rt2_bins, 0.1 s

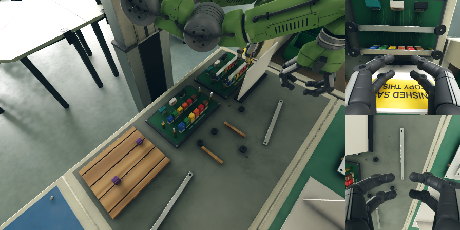R 583 34 1067, 1 0 -100, 98 21 1, 24, tips 18 -20 131, 18 20 130, -18 20 131, -18 -19 130. L 358 176 987, 0 0 -100, 0 100 0, 32, tips 18 24 147, 18 -24 147, -18 -24 147, -18 24 147. Base. Camera 591 -472 1492, -43 37 -82, 72 69 -7

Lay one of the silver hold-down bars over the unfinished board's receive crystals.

0 129 128 128 128 128 128 206 128 128 128 128 128 128 128 128 128 128 128 128 129 128 128 128 128 128 192 128 128 128 128 128 128 128 128 128 128 128 128 128 128 128
